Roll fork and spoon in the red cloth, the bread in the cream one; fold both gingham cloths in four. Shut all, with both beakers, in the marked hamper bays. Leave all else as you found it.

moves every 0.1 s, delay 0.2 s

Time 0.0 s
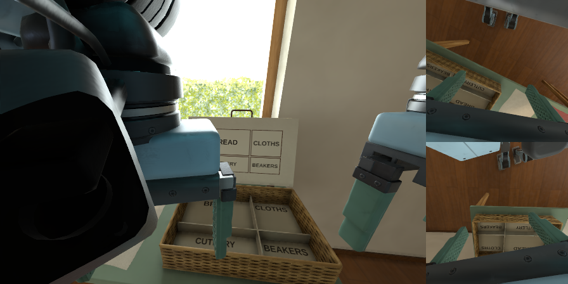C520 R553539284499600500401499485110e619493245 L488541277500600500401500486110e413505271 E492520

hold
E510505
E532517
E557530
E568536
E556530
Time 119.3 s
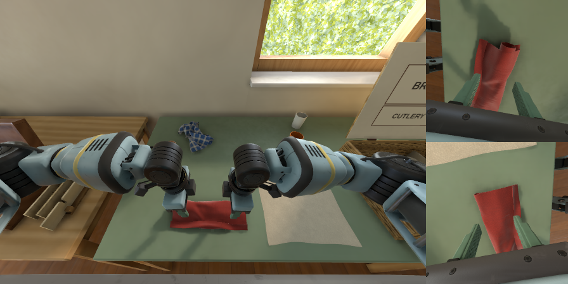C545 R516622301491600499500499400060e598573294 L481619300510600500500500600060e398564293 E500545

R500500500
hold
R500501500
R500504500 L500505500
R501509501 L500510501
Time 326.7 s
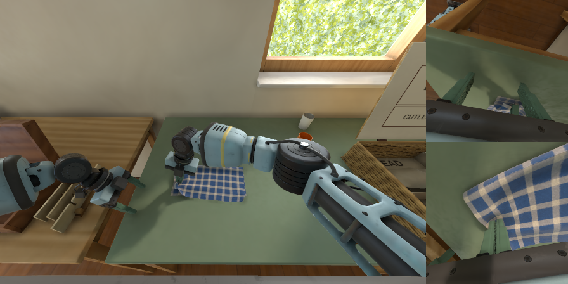C545 R465635329475596490596523483001e548569301 L436630309548588500500500600080e361555254 E500545

R500500500500500500520
hold
hold
hold
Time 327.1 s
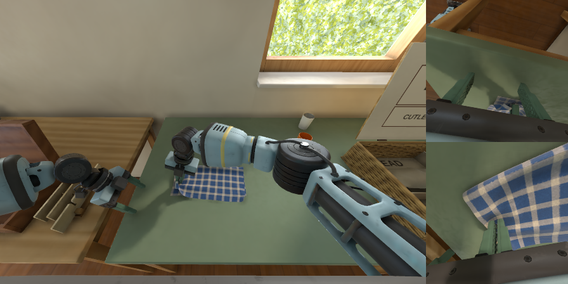C545 R465635329475596490596523483011e548569301 L436630309548588500500500600080e361555254 E500545

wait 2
R500496500
R501490501e501491503
R502485501
R502482502500501500478
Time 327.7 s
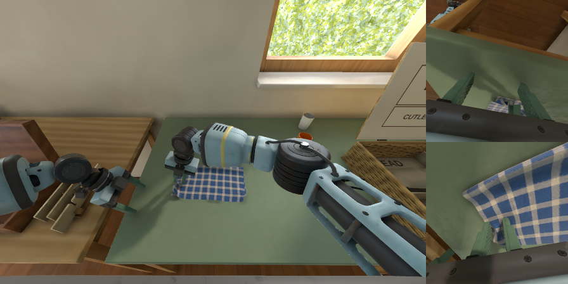C545 R465634329475596490596523483021e548568302 L436630309548588500500500600080e361555254 E500545

R502483501499502499500
R504486501500504498500
R505492499500508496500
R506495499500510495500
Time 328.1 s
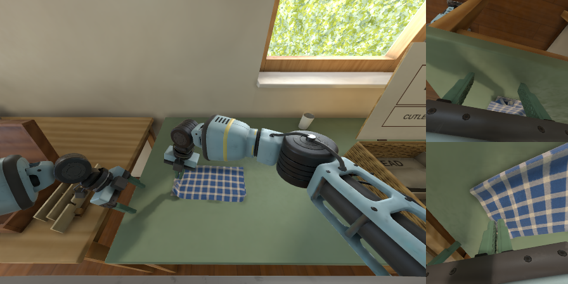C545 R466627330476596490596522482000e550564303 L436629309548588500500500600080e361555254 E500545

R506497498500511495500
R506498498501512495500
R506498498501512494500
R506497498500512494500
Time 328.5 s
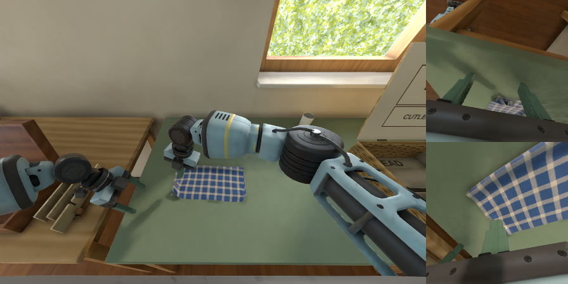C545 R469624329480598494594517469000e551561303 L436629309548588500500500600080e361555254 E500545

R506497498500512495500
R506498497500511495500e498491501
R506498497500511494500
R506497498500512494500
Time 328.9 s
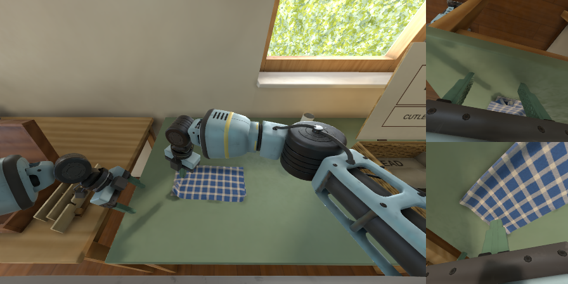C545 R471623328487599497587510452000e551559304 L436629309548588500500500600080e361555254 E500545

R506498498500512495500
R506497498501511495500
R505497498501509496500
R504498498500507497500
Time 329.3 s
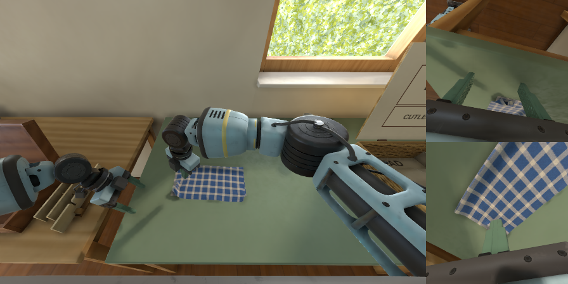C545 R474622327495600499578503438000e550556304 L436629309548588500500500600080e361555254 E500545

hold
R500500500500501499500
R500500500
hold
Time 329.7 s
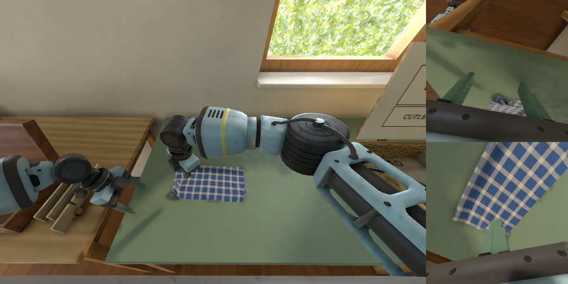C545 R476621327500600500571500430000e549554304 L436629309548588500500500600080e361555254 E500545

hold
R497502498
R495504495
R493506492
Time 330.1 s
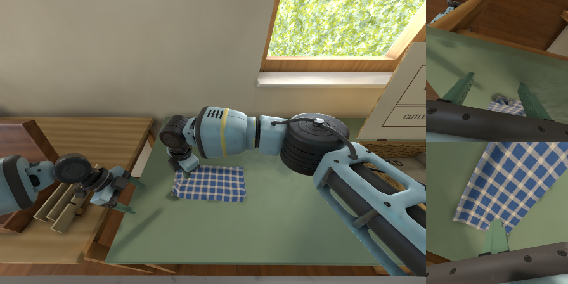C545 R476621327500600500571500430000e549554304 L436629309548588500500500600080e361555254 E500545

R491507490
R490507490
R491507490
R491507490
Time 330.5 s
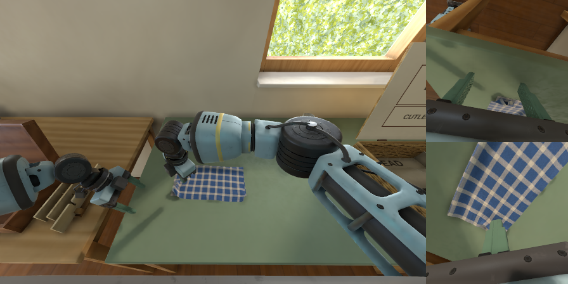C545 R472624323500600500571500430000e547556303 L436629309548588500500500600080e361555254 E500545

R491507490
R492506492
R494505494
R497502497
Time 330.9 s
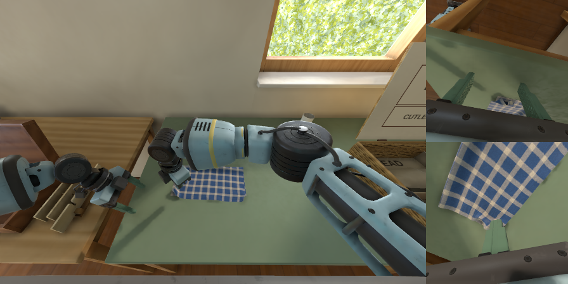C545 R468627319500600500571500430000e543558302 L436629309548588500500500600080e361555254 E500545

hold
R500500500
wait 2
R500501500
R500502500
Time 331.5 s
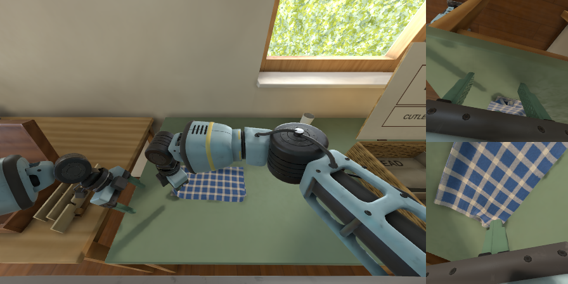C545 R467628317500600500571500430000e542559302 L436629309548588500500500600080e361555254 E500545

R500504500
R500505500
R500506500
R500506501
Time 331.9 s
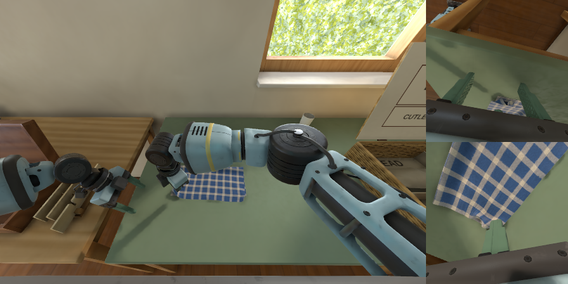C545 R467629317500600500571500430000e542559302 L436629309548588500500500600080e361555254 E500545

R500506501e500500500
R500505500
R501505500
R500505500
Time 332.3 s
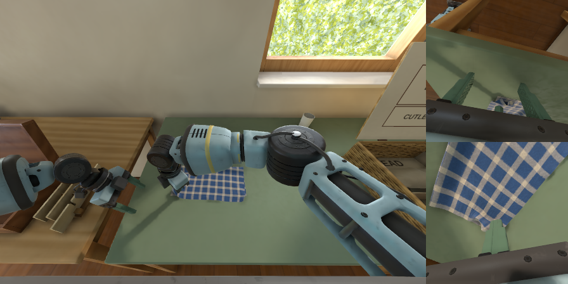C545 R467631318500600500571500430000e541560301 L436629309548588500500500600080e361555253 E500545

R500506501
R500505500
R500505500
R500505500500500501500
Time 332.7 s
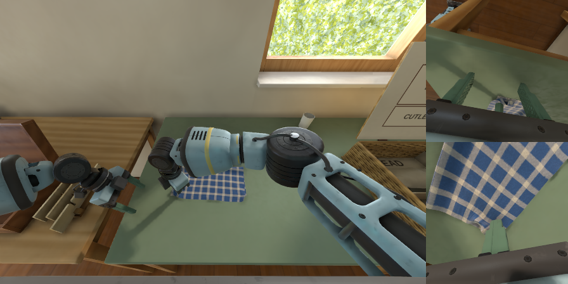C545 R467634318500600500571500430000e541561301 L436629309548588500500500600080e361555253 E500545

R500505500
R501504501
hold
R500500500
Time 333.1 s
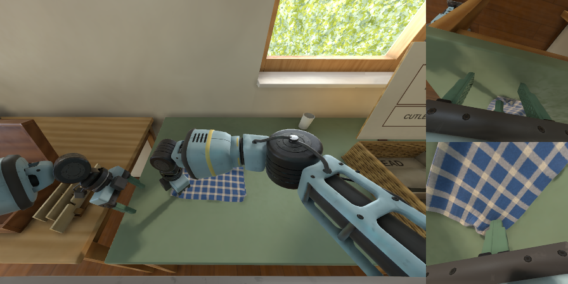C545 R467635318499600500571500430000e542562301 L436629309548588500500500600080e361555253 E500545

hold
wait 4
R501493500
R502485501
R504479502500501499500
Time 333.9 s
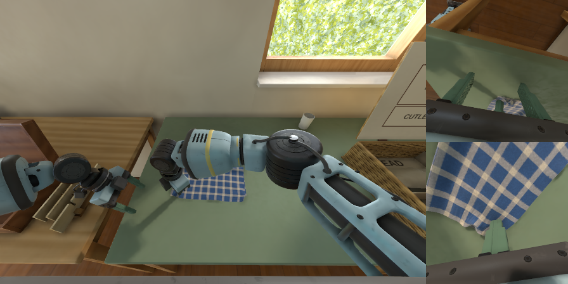C545 R467635318499600500571500430000e541562301 L436629309548588500500500600080e361555253 E500545

R508477501500503499500
R515485501500506499500
R522494501500510500500
R526500501500512500500
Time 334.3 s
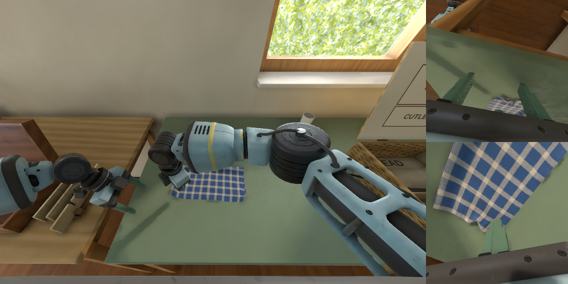C545 R469629318500600500570500429000e544558302 L436629309548588500500500600080e361555253 E500545

R526500501500512500500e526496504
R526500501499512500500e525495503
R526500501499512500500
R525500501500512500500
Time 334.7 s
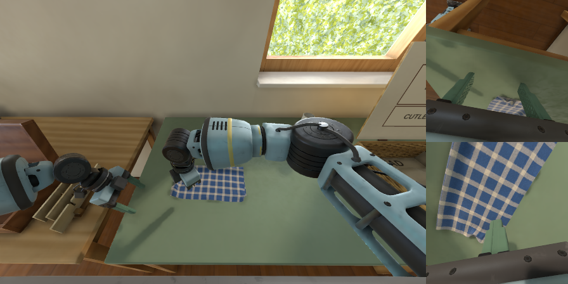C545 R479626319500600500557500418000e554557304 L436629309548588500500500600080e361555253 E500545

R525500501500512500500
R526500501500512499500
R526500501500512499500
R525500500500512500500
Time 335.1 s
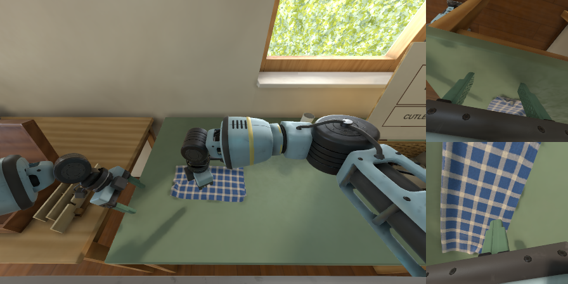C545 R489626319500600500544500410000e566556305 L436629309548588500500500600080e361555253 E500545

R526500500500512500500
R526500501500512500500e524496497
R526500501500512500500e523495496
R526500501500512500500
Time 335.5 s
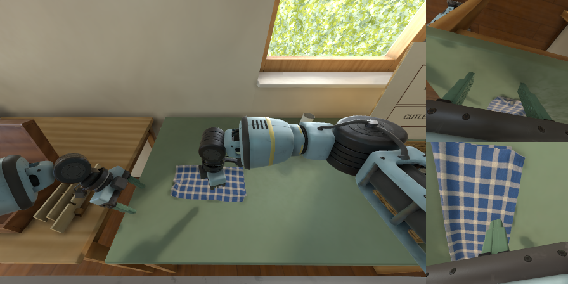C545 R502626320500600500525500403000e576556304 L436629309548588500500500600080e361555253 E500545

R525500501500511500500
R520501500499509500500
R515500500499507499500
R508500500500504499500
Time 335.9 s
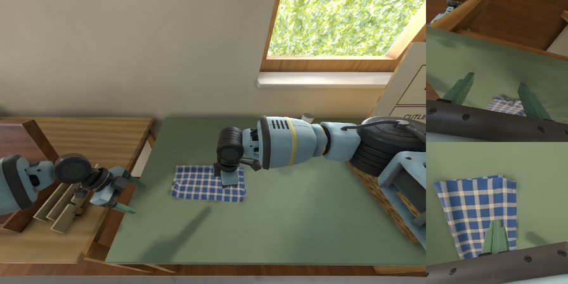C545 R512626320500600500509500400000e587555302 L436629309548588500500500600080e361555254 E500545

R503500500
R500500500500500500500
hold
R500500500
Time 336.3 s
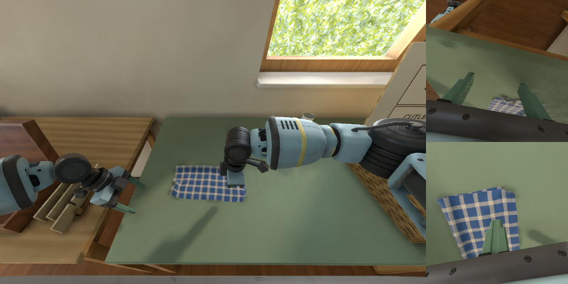C545 R517626320500600500500500400000e590555301 L436629309548588500500500600080e361555254 E500545

R502502499
R505505498
R508508497
R510509497
R511509497
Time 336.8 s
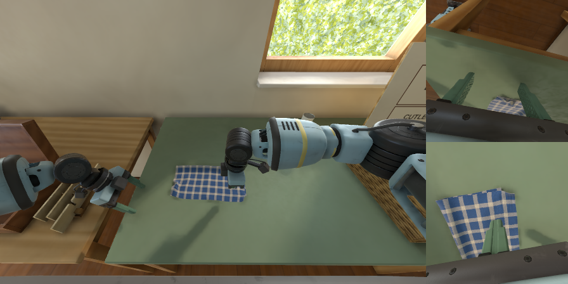C545 R518627320500600500500500400000e591555301 L436629309548588500500500600080e361555254 E500545

R511509496
R509508497
R507507497
hold
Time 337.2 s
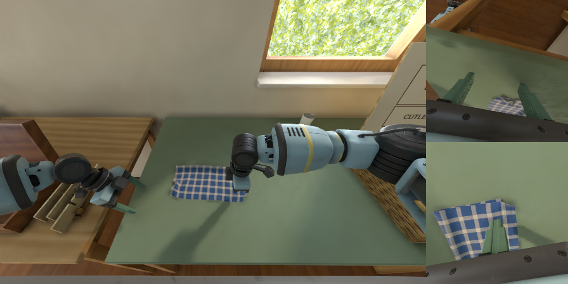C545 R523631319500600500500500400000e595557299 L436629309548588500500500600080e361555254 E500545

hold
hold
hold
hold
hold
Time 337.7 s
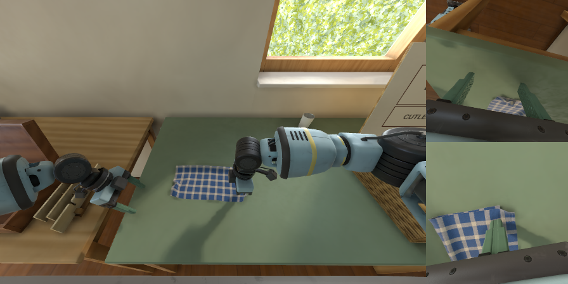C545 R524633318500600500500500400000e597558298 L436629309548588500500500600080e361555254 E500545

R500501501500500501500
R500502500
R500503500
R500503500
R500503500
R500502500
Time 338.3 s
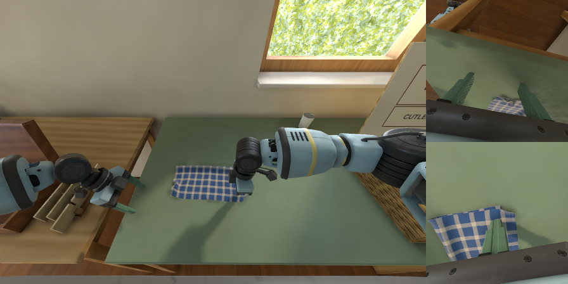C545 R524634318500600500500500400000e597559298 L436629309548588500500500600080e361555254 E500545

R500502500
R500503500
R500503500
R500502500
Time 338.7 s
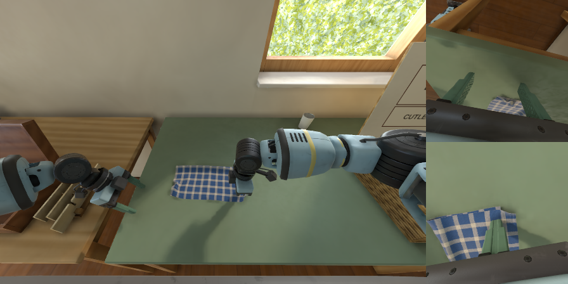C545 R524635318499600500500500400000e597559298 L436629309548588500500500600080e361555254 E500545

R500502500
R500502500
R500502500
R500500500
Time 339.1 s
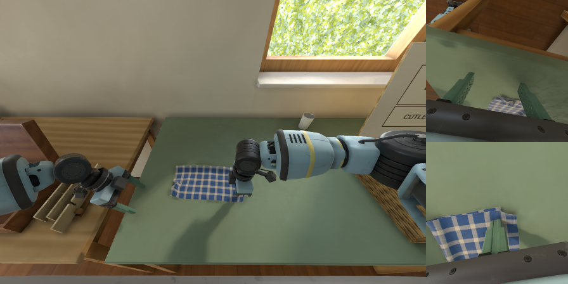C545 R524636318499600500500500400000e597560298 L436629309548588500500500600080e361555254 E500545

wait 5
R501500501
R501500502
R501500503
R500500504
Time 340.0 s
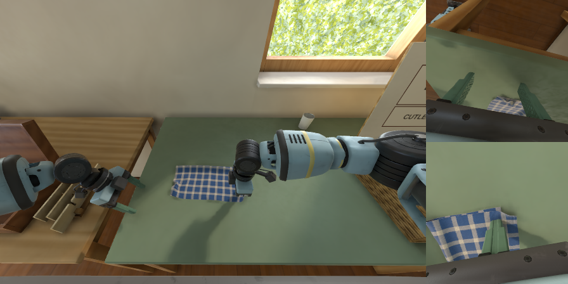C545 R524636318500600500500500400000e597560298 L436629309548588500500500600080e361555254 E500545

R500500504
R501501504
R501501504
R501500504
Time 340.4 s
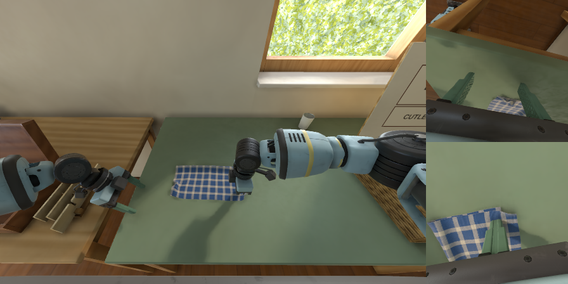C545 R525636319499600500500500400000e597560298 L436629309548588500500500600080e361555254 E500545

R501500504
R501501504
R500501504
R500500504
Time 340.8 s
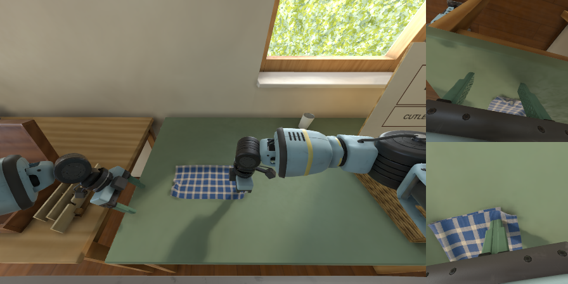C545 R525636321500600500500500400000e597560298 L436629309548588500500500600080e361555254 E500545

R501501503
R501501503
hold
hold
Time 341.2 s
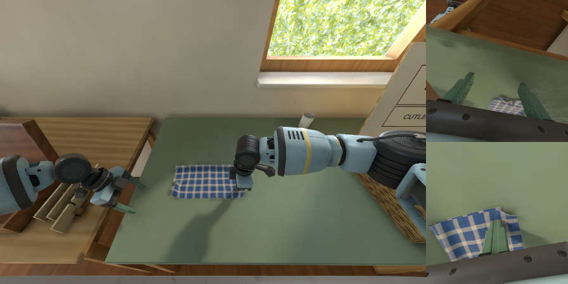C545 R525636323500600500500500400000e596560298 L436629309548588500500500600080e361555254 E500545

hold
R500493500
R501486500501500499526
R502478500
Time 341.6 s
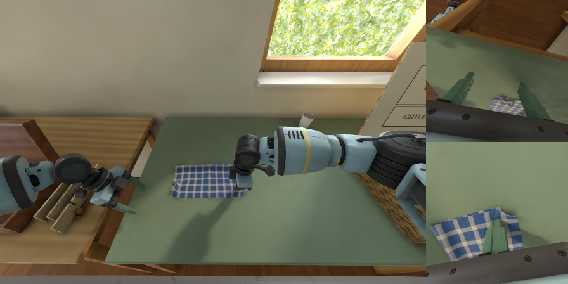C545 R525636323500600500500500400000e596560298 L436629309548588500500500600080e361555254 E500545

R505475499
R514480499
R524488498
R529491498e524491488
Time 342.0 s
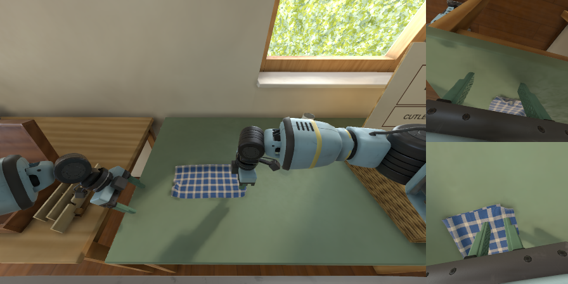C545 R527626323500600501500501400026e598556298 L436629309548588500500500600080e362555254 E500545

R529492499e523492487
R530492499e524492485
R530492498
R529492498
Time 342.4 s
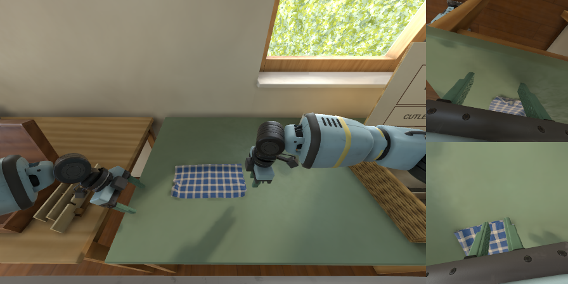C545 R539622323500600501500501400026e608552293 L436629309548588500500500600080e361555254 E500545

R529492499
R529492499
R529492499
R524493499
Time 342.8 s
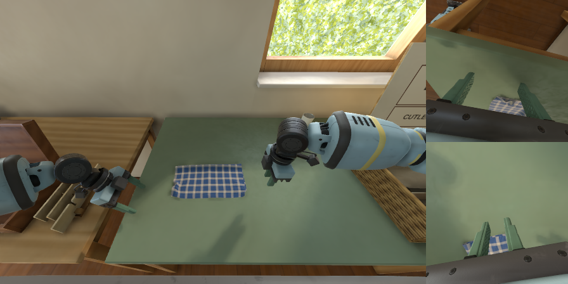C545 R552619322500600501500501400026e618550286 L436630309548588500500500600080e361555254 E500545

R517495499
R509497499
hold
hold
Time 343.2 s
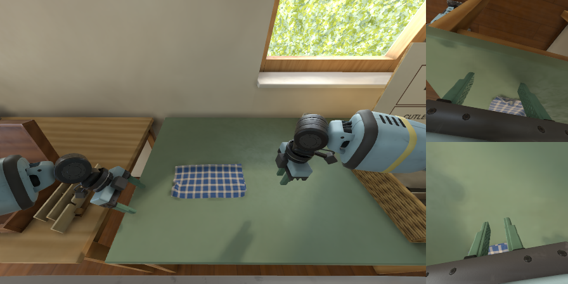C545 R562616322500600501500501400026e625549279 L436630309548588500500500600080e361555254 E500545

hold
R502500500 L505496502501503502460
R505499499 L510491504502506504460
R508498498 L515486506504509506460
R509497497 L518483507505511507461
